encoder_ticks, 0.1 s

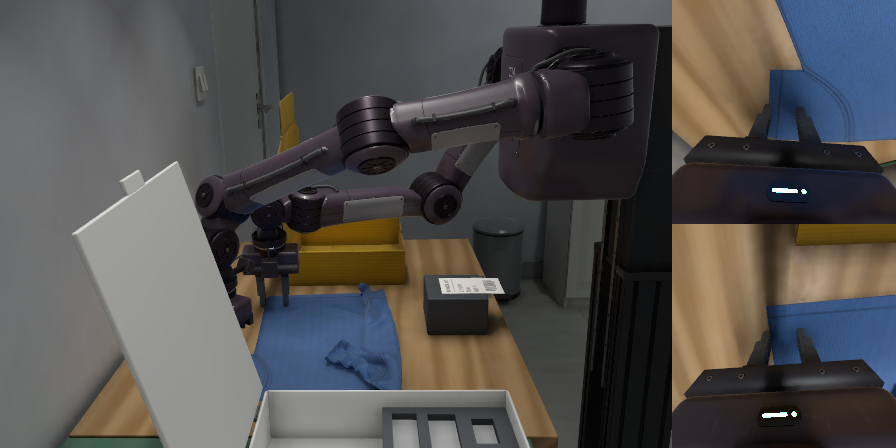R joints 30 -3 -23 68 9 -99 99, 577 -106 15, 1 -14 -99, -100 -6 0, 36. L joints 84 4 -126 36 -61 24 11, 632 146 14, 1 0 -100, -87 49 -1, 35. Torso joints 733. Base. Camera 378 1123 554, 5 -95 -29, -100 -4 -3
2387,2016,1784,2818,2149,926,3180,36,3000,2091,617,2457,1351,2317,2173,35,733,0,0,2048

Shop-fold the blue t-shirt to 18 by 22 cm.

2384,2017,1784,2820,2150,926,3180,26,2997,2092,616,2455,1351,2322,2170,25,733,0,0,2048
